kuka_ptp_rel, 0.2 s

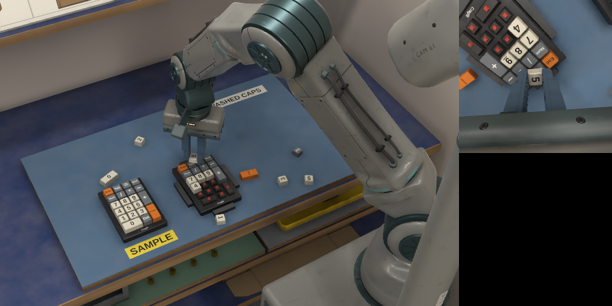R joints -45 35 -32 111 28 41 38, 507 160 74, 1 0 -100, 67 74 1, 16. Torso joints 516. Camera -366 642 1104, 58 -38 -72, -52 -85 3

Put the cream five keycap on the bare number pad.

PTP_REL {A1 -5.63, A2 -0.77, A3 -4.88, A4 4.10, A5 3.94, A6 -0.96, A7 17.69}
GRIP(0.0)
